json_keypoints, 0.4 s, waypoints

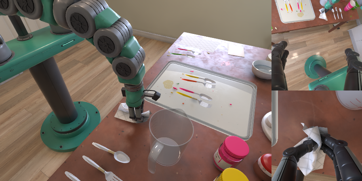R 814 -64 792, 11 4 -99, 31 -95 0, 0, tips 0 -6 145, 12 2 146, -12 4 146. L 438 255 1195, 42 -39 -82, -29 -91 28, 126, tips 0 75 145, 12 -74 147, -12 -74 147. Camera 1024 -374 1275, -43 59 -68, 82 57 -2
{"right": {"points": [801.2, -68.2, 911.3, 811.3, -54.1, 792.1, 817.5, -73.1, 792.1], "thumb": [0.0, -6.2, 144.6], "index": [11.5, 2.4, 145.9], "middle": [-11.5, 3.8, 146.3]}, "left": {"points": [387.9, 301.3, 1293.2, 416.9, 188.0, 1215.3, 459.2, 321.6, 1173.9], "thumb": [0.0, 75.2, 145.4], "index": [11.5, -74.1, 146.5], "middle": [-11.5, -74.1, 146.5]}}

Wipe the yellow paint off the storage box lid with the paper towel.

{"right": {"points": [767.4, -66.9, 945.4, 807.0, -41.2, 834.6, 813.6, -60.1, 834.4], "thumb": [0.0, 23.6, 124.5], "index": [11.5, -20.7, 131.8], "middle": [-11.5, -20.9, 131.9]}, "left": {"points": [387.8, 301.2, 1293.1, 417.0, 187.9, 1215.3, 459.3, 321.5, 1173.8]}}
